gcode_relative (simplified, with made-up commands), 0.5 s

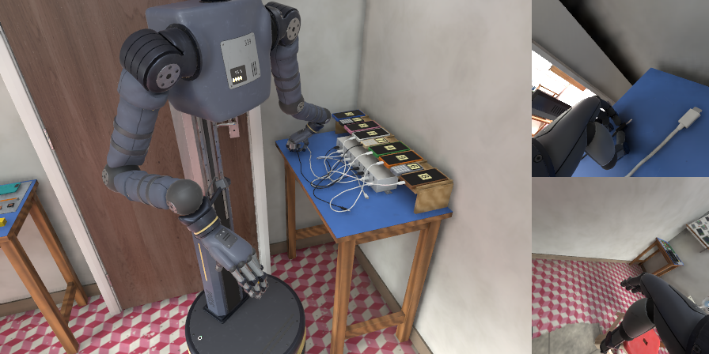R 340 -301 219, 0 0 -100, 99 17 0, 96, tips 15 -12 123, 21 106 124, 4 106 125, -13 107 122, -28 104 102. L -105 561 -4, -5 -4 -100, 76 65 -7, 3, tips 17 -34 106, 18 -60 108, 7 -43 74, -10 -40 66, -21 -39 60. Base. Camera 752 -672 830, -55 64 -54, 78 62 -5

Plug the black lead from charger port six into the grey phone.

T2 G91 G1 X0.0 Y0.0 Z0.0 A0.0 B0.0 C0.0 S0.0
T2 M100 (thumb) 1.0 -0.5 -0.2
T2 M100 (index) 1.6 3.4 -1.2
